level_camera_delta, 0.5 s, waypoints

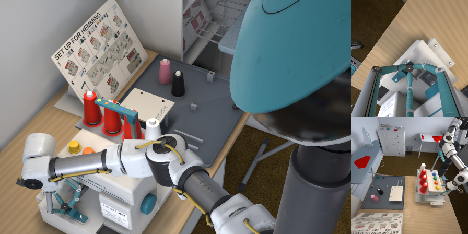R -337 1359 928, 6 99 10, 27 -11 96, 21, tips 0 -17 200, 15 10 200, -13 9 200. Base. Camera 2243, 0 72 69, 100 0 0

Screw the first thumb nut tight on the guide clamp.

R500501500507624512483t500505499i497496498m500496500 B500500500
